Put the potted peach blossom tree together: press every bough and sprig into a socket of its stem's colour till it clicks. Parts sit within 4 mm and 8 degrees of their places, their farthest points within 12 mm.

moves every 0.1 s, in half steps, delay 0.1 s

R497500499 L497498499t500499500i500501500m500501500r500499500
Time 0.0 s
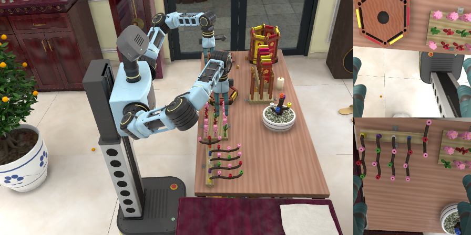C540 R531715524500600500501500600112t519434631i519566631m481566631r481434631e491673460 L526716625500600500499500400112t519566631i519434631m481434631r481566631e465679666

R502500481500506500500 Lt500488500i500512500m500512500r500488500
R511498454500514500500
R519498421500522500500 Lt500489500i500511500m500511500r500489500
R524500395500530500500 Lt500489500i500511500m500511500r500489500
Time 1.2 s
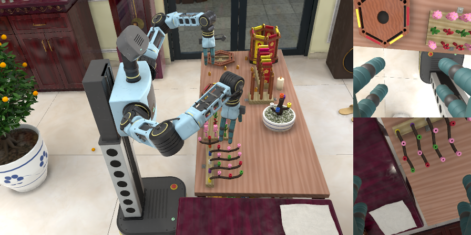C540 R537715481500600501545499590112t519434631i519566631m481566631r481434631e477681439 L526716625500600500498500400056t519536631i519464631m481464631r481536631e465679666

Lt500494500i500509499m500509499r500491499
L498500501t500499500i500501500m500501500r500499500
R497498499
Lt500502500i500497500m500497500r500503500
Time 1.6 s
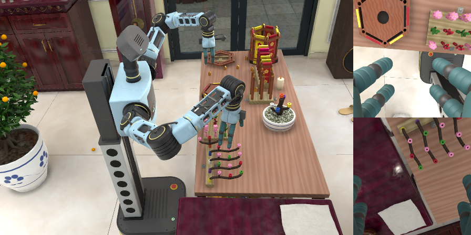C540 R536715476500600500549500587112t519434631i519566631m481566631r481434631e475683437 L526716625500600500498500400046t519531631i519469631m481469631r481531631e465679666

hold
Lt500501500
R496498500 L496498500
hold
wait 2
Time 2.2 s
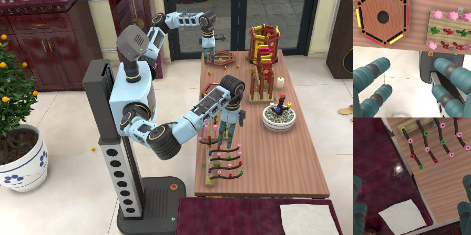C540 R536715476500600500549500587112t519434631i519566631m481566631r481434631e475683437 L526716625500600500498500400050t519533631i519467631m481467631r481533631e464679666

hold
R497494499e499490503 L497494499
R497484499e499480503 L497484499e502484499
R497468499e499464503 L497468499e502470499
R498452501e501452502 L497452499e502454499
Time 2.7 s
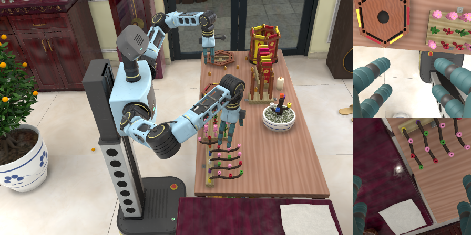C540 R536713476500600500549500587112t519434631i519566631m481566631r481434631e474680437 L526714625500600500498500400050t519533631i519467631m481467631r481533631e464678666

R498438501e502442504 L497438499e503442496
R498432501e502440504 L497432499e503438496
R497434499e502440504 L497434499e503440496
R497440499e501444502 L497440499e502442499
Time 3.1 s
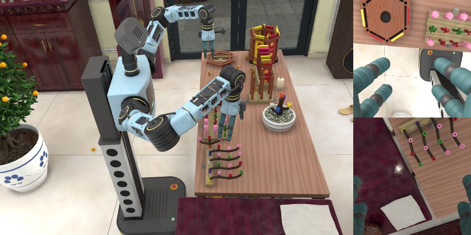C540 R536703476500600500549500587112t519434631i519566631m481566631r481434631e474671437 L526704624500600500498500400050t519533631i519467631m481467631r481533631e465668666

R497444499e503444501 L498444501e502444499
R498442501e503444501 L498442501e502442499
R496442502e503442501 L498442501e502442499
R496442502e501442502 L497442499e502442499
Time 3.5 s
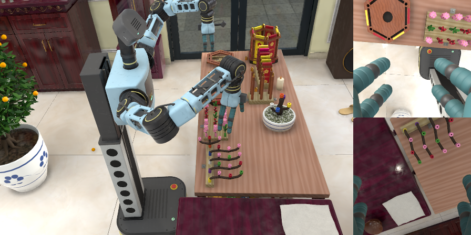C540 R536694476500600500549500587112t519434631i519566631m481566631r481434631e474664437 L526696625500600500498500400050t519533631i519467631m481467631r481533631e465662666

R496444500e500444500 L497444499e502444499
R497446499e500446500 L497446499e502444499
R497454499e502448499 L497454499e501446502
R497468499e501460497 L497468499e501458502
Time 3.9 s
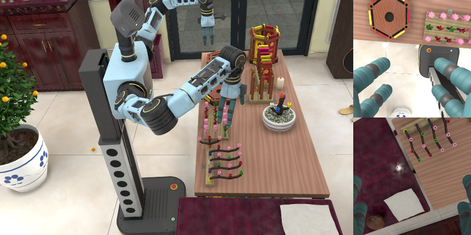C540 R536685476500600500549500587112t519434631i519566631m481566631r481434631e474653437 L526686624500600500498500400050t519533631i519467631m481467631r481533631e465650666

R497482499
hold
L498496501
hold
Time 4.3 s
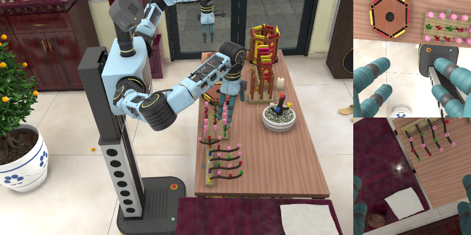C540 R536683476500600500549500587112t519434631i519566631m481566631r481434631e474650437 L526684624500600500498500400050t519533631i519467631m481467631r481533631e464647667

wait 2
B500500497
B502501489
B504503476
B506504462
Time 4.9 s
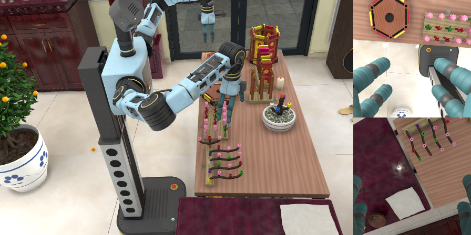C540 R535682475500600500550500587112t519434631i519566631m481566631r481434631e473650436 L527684623500600500497500400050t519533631i519467631m481467631r481533631e466647666

B508505450
B510506441
B511507433
B512507428
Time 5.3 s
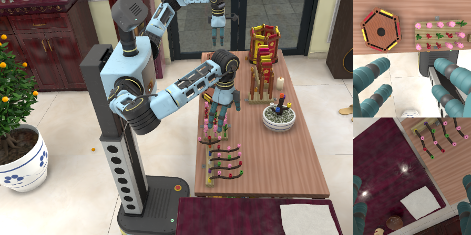C540 R525683460500600500564500577112t519434631i519566631m481566631r481434631e455650431 L542684607500600500480500402050t519533631i519467631m481467631r481533631e493647658

B512507426
B512507427
B512507430
B511507436
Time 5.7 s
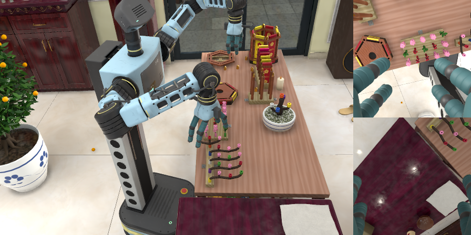C540 R511683444500600500578500563112t519434631i519566631m481566631r481434631e438650430 L556684585500600500462500408050t519533631i519467631m481467631r481533631e514647647

B509506444
B507505454
B506504465
B504502478
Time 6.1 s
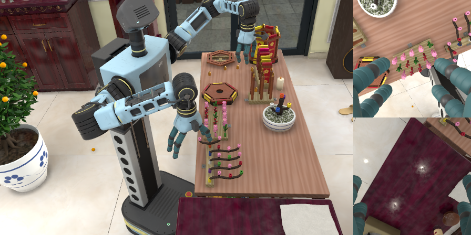C540 R494683432500600500588500548112t519434631i519566631m481566631r481434631e419650432 L565684563500600500445500416050t519533631i519467631m481467631r481533631e537647630

hold
hold
hold
hold
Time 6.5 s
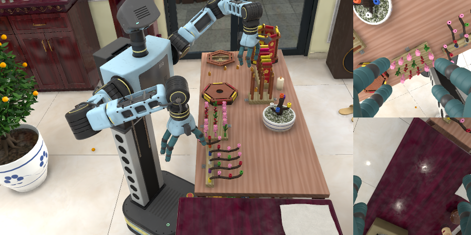C540 R492683430500600500589500545112t519434631i519566631m481566631r481434631e418650432 L566684559500600500443500418050t519533631i519467631m481467631r481533631e538647628

hold
hold
L488498484500504500500
L473500468499510498500
